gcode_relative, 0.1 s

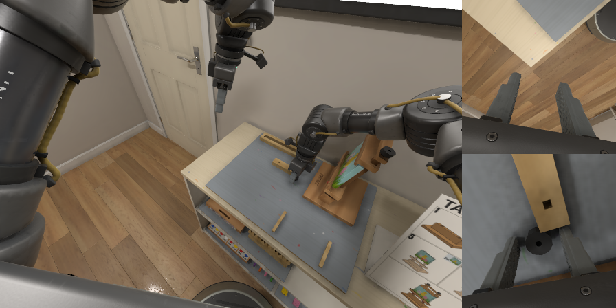R 596 -187 787, 0 0 -100, 81 -59 0, 47. L 581 113 1106, -4 19 -98, -100 -4 3, 43. Camera 129 12 1381, 68 11 -73, 15 -99 0

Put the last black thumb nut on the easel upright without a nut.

T1 G91 G1 X0.0 Y0.0 Z0.0 A0.0 B0.0 C0.0 S7.2
